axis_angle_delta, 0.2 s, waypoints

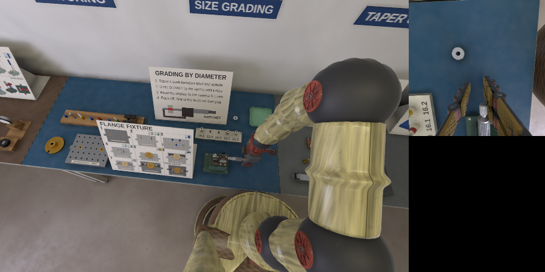R 352 75 43, -1 0 -100, -99 -16 1, 27. Camera 33 209 941, 40 11 -91, 27 -96 0

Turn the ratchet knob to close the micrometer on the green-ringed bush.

position: -0.3 0.1 -0.5; rotation: 0.02 -0.37 -0.93 0.2; gripper: 2.6
